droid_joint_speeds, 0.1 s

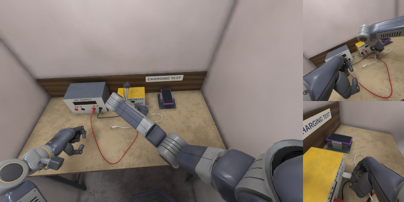R joints -27 45 -15 48 -24 -102 151, 570 -45 40, 46 3 -89, -29 -94 -18, 0, tips 17 40 106, 18 54 111, 6 45 63, -10 43 56, -22 42 51. L joints 28 -6 3 129 44 -89 -24, 381 205 158, 16 -34 -93, -96 17 -23, 11, tips 18 -29 106, 18 -65 108, 6 -44 74, -10 -40 66, -21 -39 60. Torso joints 615. Base. Camera 109 -15 673, 63 -14 -76, -21 -98 0

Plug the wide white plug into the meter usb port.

[-0.11, 0.19, -0.04, -0.41, -0.08, -0.08, 0.16, 1.00, 0.000, 0.000, 0.000, 0.000, 0.000, 0.000, 0.000, -0.001, 0.010, 0.000, 0.000, 0.000, 0.000, 0.000, 0.010, 0.00, 0.00, 0.00, 0.00, 0.00, 0.00, 0.00, 0.89, 0.000, 0.000, 0.000, 0.000, 0.000, 0.000, 0.000, 0.000, 0.000, 0.000, 0.000, 0.000, 0.000, 0.000, 0.000, 0.000, 0.000, 0.000, 0.00]
